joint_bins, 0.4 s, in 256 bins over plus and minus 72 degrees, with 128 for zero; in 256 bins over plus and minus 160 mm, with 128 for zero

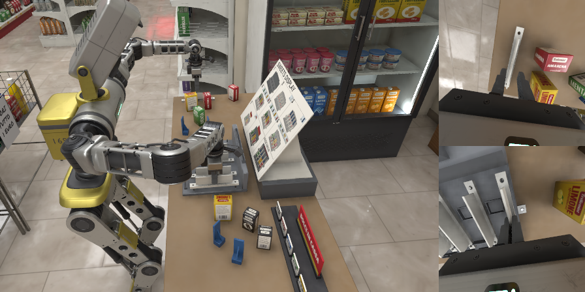R joints 105 33 -114 107 -82 71 70, 416 -116 61, 0 0 -100, 1 -100 0, 3. L joints 118 85 -122 80 -87 86 -4, 378 565 84, 1 0 -100, 3 -100 0, 24. Torso joints 406. Base. Camera 368 -940 844, 6 79 -61, 100 -9 -1

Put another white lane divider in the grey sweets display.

127 127 128 127 127 127 129 0 128 128 128 128 128 128 128 56 128 128 128 128
